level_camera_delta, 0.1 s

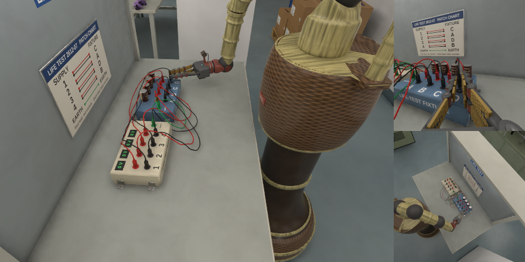R -115 632 1092, -96 7 -28, -28 0 96, 11. Base. Camera 730, 0 68 73, 100 0 0

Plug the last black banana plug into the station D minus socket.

R500505500500501499489 B500500500
